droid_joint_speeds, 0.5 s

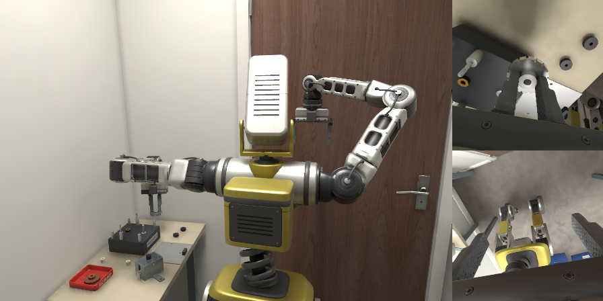R joints 148 32 -106 101 -40 98 -115, 322 -113 465, 0 0 -100, 0 -100 0, 110. L joints 55 89 -65 85 -88 87 14, 330 550 131, -12 -3 -99, 31 -95 -1, 23. Torso joints 443. Base. Camera -868 -159 707, 93 29 -23, 29 -96 -2

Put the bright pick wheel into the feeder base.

[0.00, 0.00, 0.00, 0.00, 0.00, 0.00, 0.00, 0.00, -0.16, 0.58, -0.24, 0.49, 0.17, -0.38, -0.51, 1.00, 0.000, 0.000, 0.000, 0.000]
